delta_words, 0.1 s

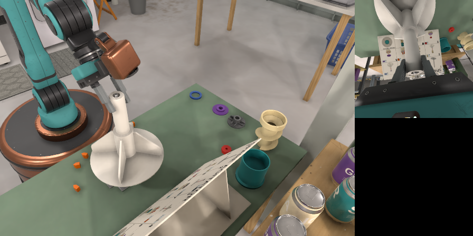R -143 421 488, 44 83 -36, 63 0 77, 38. Base. Camera 724, 1 69 72, 100 -2 0

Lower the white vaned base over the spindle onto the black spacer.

R left 1 down 35 away 1 tipleft 1 close 6
